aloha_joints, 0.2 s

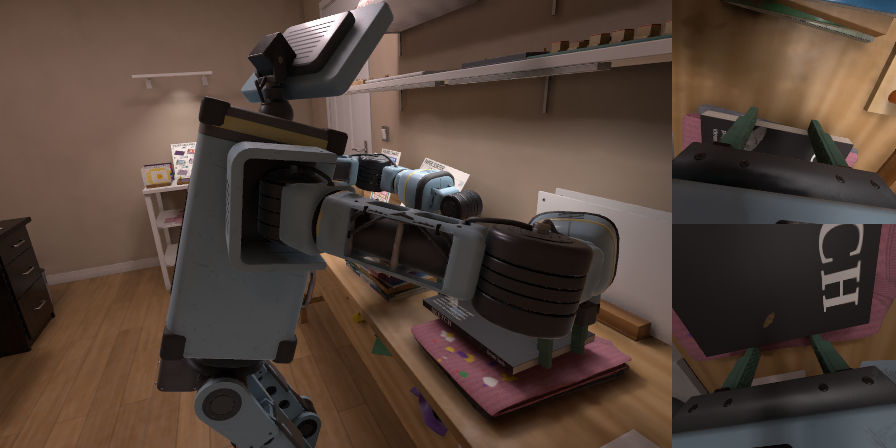R joints 99 61 -94 100 81 -80 -55, 476 -374 74, 1 -5 -100, 100 8 0, 70. L joints 99 -4 -96 73 82 -85 -7, 454 -85 74, -1 5 -100, 100 8 0, 71. Torso joints 466. Base. Camera -58 -809 535, 27 91 -31, 95 -31 -7
[1.729, -0.072, -1.669, 1.282, 1.428, -1.490, -0.123, 0.64, 1.724, 1.072, -1.644, 1.743, 1.405, -1.388, -0.951, 0.64, 0.466, 0.000, 0.000, 0.000]

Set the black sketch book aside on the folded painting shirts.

[1.698, -0.104, -1.673, 1.246, 1.399, -1.438, -0.133, 0.64, 1.692, 1.059, -1.643, 1.725, 1.413, -1.346, -0.960, 0.64, 0.466, 0.000, 0.000, 0.000]
